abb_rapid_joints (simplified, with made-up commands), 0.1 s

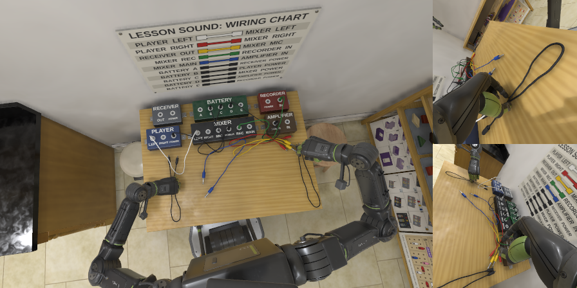R joints -7 67 35 121 100 -90 -24, 337 -362 1077, 0 2 -100, 66 75 2, 5, tips 15 32 124, 16 61 125, 7 44 74, -10 40 66, -22 39 60. L joints 21 50 -38 107 83 -68 -80, 382 178 835, 25 -7 -97, 28 96 0, 2, tips 14 -35 124, 16 -60 125, 6 -44 74, -10 -40 66, -22 -39 60. Torso joints 467. Base. Camera 283 -8 1965, 21 -5 -98, -26 -96 0
T_ROB_R: MoveAbsJ [-7.0,66.7,34.9,120.7,99.5,-90.2,-23.7], v10, fine, tool0;
T_ROB_R: g_MoveTo 5.3;
T_ROB_R: Set_thumb [15.0,32.3,124.0];
T_ROB_R: Set_index [15.7,61.3,125.5];
T_ROB_R: Set_middle [6.5,43.8,74.2];
T_ROB_R: Set_ring [-9.7,39.8,66.1];
T_ROB_R: Set_little [-21.6,38.9,59.7];
T_ROB_L: MoveAbsJ [21.3,49.5,-37.9,106.9,83.3,-67.6,-80.1], v10, fine, tool0;
T_ROB_L: g_MoveTo 2.4;
T_ROB_L: Set_thumb [14.3,-34.6,124.4];
T_ROB_L: Set_index [15.6,-60.2,125.2];
T_ROB_L: Set_middle [6.4,-43.8,74.3];
T_ROB_L: Set_ring [-9.7,-40.2,66.0];
T_ROB_L: Set_little [-21.6,-39.2,59.9];
Set_torso [466.9];
Set_base [0.0,0.0,0.0];

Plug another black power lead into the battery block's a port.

T_ROB_R: MoveAbsJ [-7.0,66.8,34.7,120.6,99.5,-90.1,-23.6], v10, fine, tool0;
T_ROB_R: g_MoveTo 5.6;
T_ROB_R: Set_thumb [15.6,31.6,124.4];
T_ROB_R: Set_index [15.6,61.6,125.5];
T_ROB_R: Set_ring [-9.8,39.8,66.1];
T_ROB_R: Set_little [-21.4,38.9,59.8];
T_ROB_L: MoveAbsJ [21.2,49.4,-38.0,106.4,83.1,-67.6,-80.5], v30, fine, tool0;
T_ROB_L: g_MoveTo 0.2;
T_ROB_L: Set_thumb [15.3,-38.9,124.4];
T_ROB_L: Set_index [16.6,-55.6,125.2];
T_ROB_L: Set_middle [6.3,-43.7,74.4];
T_ROB_L: Set_ring [-9.7,-40.2,66.1];
T_ROB_L: Set_little [-21.5,-39.2,60.0];
